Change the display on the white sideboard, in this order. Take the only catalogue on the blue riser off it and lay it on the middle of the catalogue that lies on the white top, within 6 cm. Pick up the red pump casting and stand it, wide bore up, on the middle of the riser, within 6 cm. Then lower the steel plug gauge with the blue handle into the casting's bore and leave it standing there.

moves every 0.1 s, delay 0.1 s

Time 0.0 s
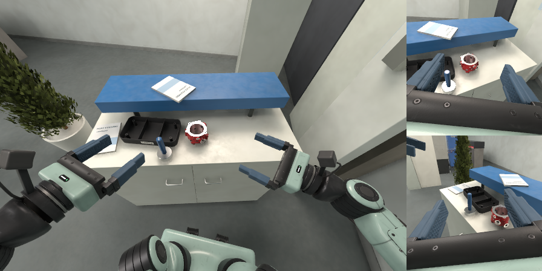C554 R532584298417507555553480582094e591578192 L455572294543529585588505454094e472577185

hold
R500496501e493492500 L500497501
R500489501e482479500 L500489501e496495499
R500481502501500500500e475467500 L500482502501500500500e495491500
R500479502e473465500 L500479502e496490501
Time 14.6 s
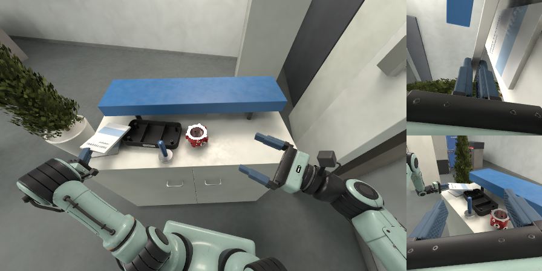C554 R532584298417507555553480582094e578572192 L358655344486506599501600494012e406589280

L500509501500487500500
L500509501499487499500
L500508502497487499500
L500507502496487499500
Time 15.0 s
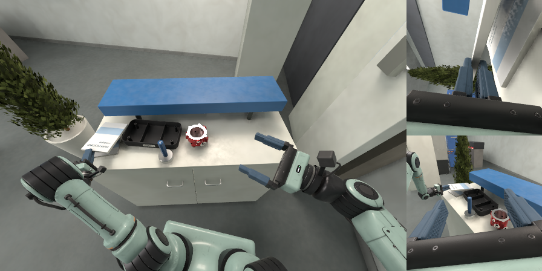C554 R532584298417507555553480582094e578572192 L358659345471506596502600495012e408588282

L501505502497488499500
L501505501498489499500
L501504501499492499500
L500502501500494499500
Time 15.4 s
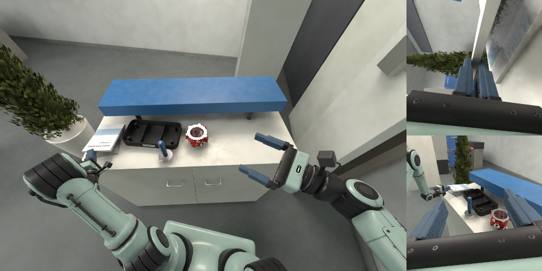C554 R532584298417507555553480582094e578572191 L358662345457512590504599489011e411586283

hold
hold
hold
hold
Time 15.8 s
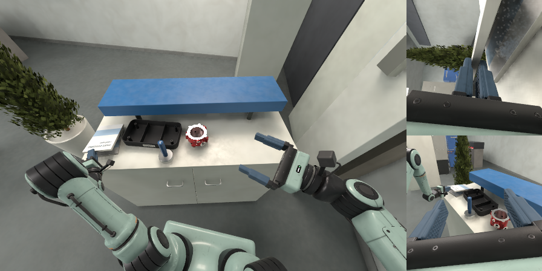C554 R532584298417507555553480582094e578572191 L358662346452513587506599488011e412585283

L500502499500500499500
L501504499497499497500
L501509498493498494500
L502514497488497492500
L502518496485497491500
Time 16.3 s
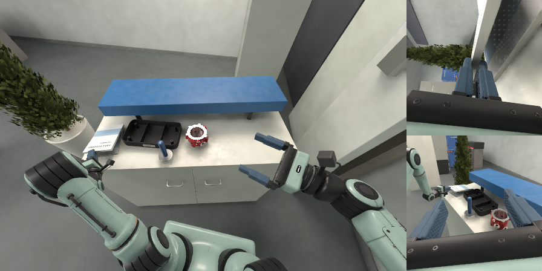C554 R532584298417507555553480582094e578572192 L358663346452516586508599486012e413585283

L502517496484497490500
L502514497486497491500
L501511498489498494511
L501506499493499496500
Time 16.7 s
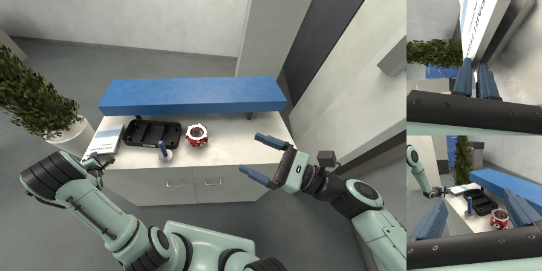C554 R532584298417507555553480582094e578572192 L358669344452534581518594471013e415581281

L500504499
hold
L501499499499500500504
L504498494499500500500
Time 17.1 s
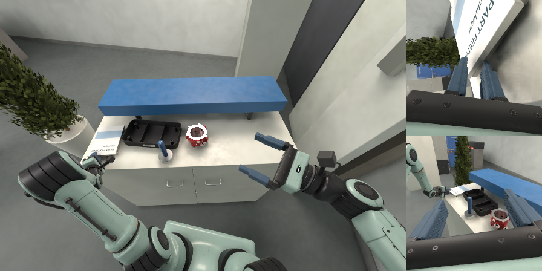C554 R532584298417507555553480582094e578572191 L359671344452541578521591465024e416580280

L508495488498500499508
L510489483496500497500
L511483482494501496513
L511472483492502495500
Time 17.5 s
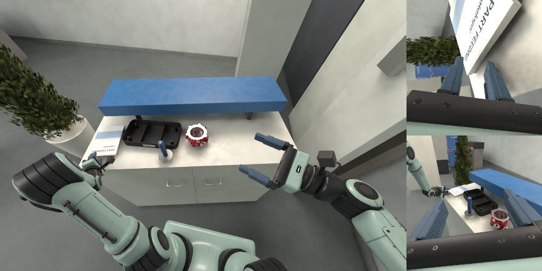C554 R532584298417507555553480582094e578572191 L361669341453543577522590463036e417577277

L512464484491503495507
L509464486492502495500
L507472489494502496500
L503484493496501497500
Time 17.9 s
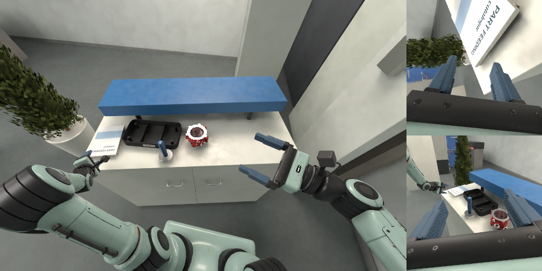C554 R532584298417507555553480582094e578572192 L364658335457553573526585454056e424567264

L501493497
hold
hold
hold
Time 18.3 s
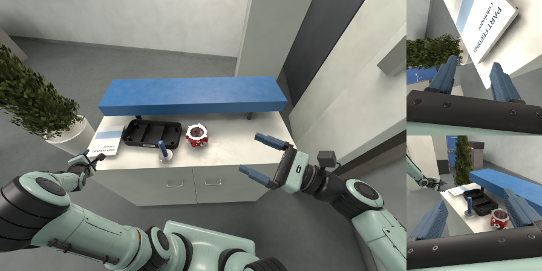C554 R532584298417507555553480582094e578572191 L365654333459556572528583451056e427565259

L508497506502499498500
L517494513504498495500
L531489524507496490500
L541486532510495486500
L550483537512493484500
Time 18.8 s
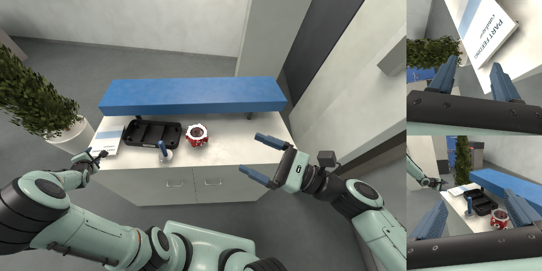C554 R532584298417507555553480582094e578572192 L370652337460555573533583455056e428564258

L554482540513493482500
L556481540513493481500
L556481540513493481500
L557481540512493480500
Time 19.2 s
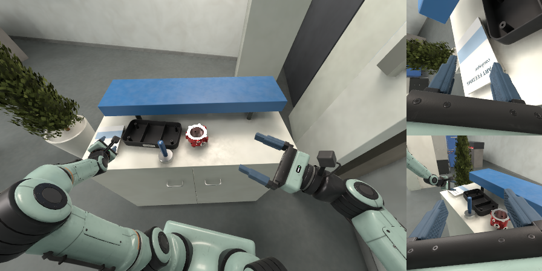C554 R532584298417507555553480582094e578572192 L388647350465552578553579470056e431563257

L558481539511493480500
L559481538511493479500
L560482536510493479500
L562483533507494478500
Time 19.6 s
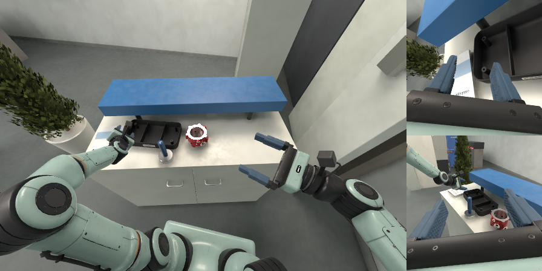C554 R532584298417507555553480582094e578572191 L407640363471549582572567486056e432563259

L564485530505494478500
L566489524503494478500
L569495517501494479500
L570501511499493481500
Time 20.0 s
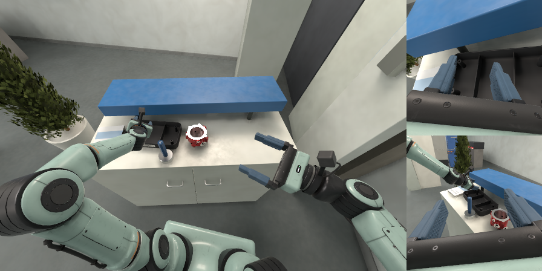C554 R532584298417507555553480582094e578572192 L429635374477550584588547496056e433563264

L571506507499492483500
L570510505499491485500
L570512503499490486500
L569514502498489487500
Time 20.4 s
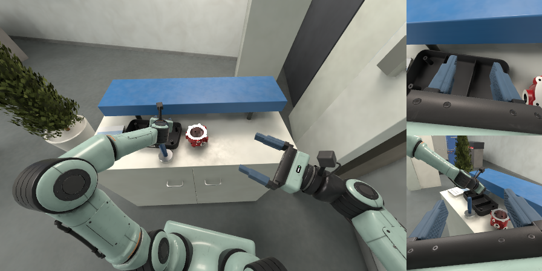C554 R532584298417507555553480582094e578572192 L453636377481555581596528504056e436565272

L569515500498489488500e519517542
L569516500498489489500
L568517499499489489500
L566517499499489490500
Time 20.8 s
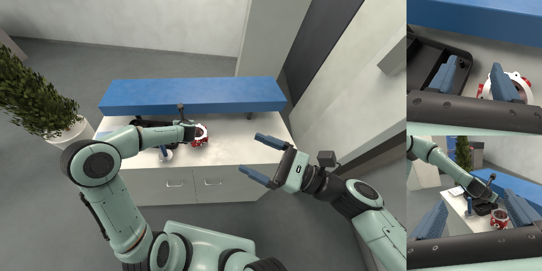C554 R532584298417507555553480582094e578572191 L477641377479560577598513517056e442570285

L562517498499490491500
L550514499499491493500
L536510499499494495500
L520505499
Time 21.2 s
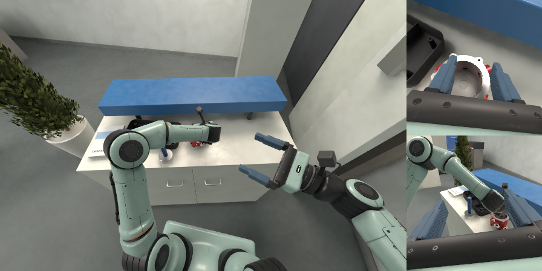C554 R532584298417507555553480582094e578572191 L498646377476563574596503529056e454578298

L509502499500499498500
hold
hold
hold
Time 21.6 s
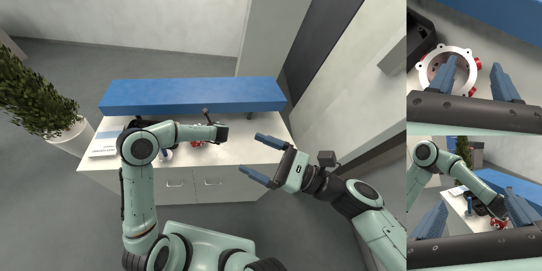C554 R532584298417507555553480582094e578572192 L503648376476564573595500532056e458580300

L499506504
L497513508
L496519509
L497520508
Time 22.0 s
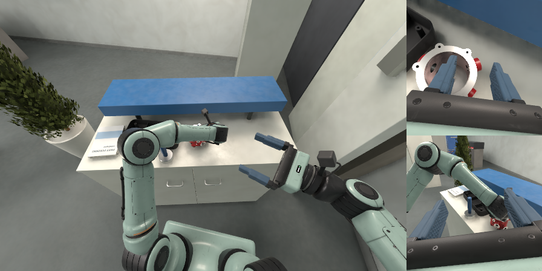C554 R532584298417507555553480582094e578572192 L503650378476564573595500531056e458580301

L498521504500501500500
L499520502
L500519500
L500517500
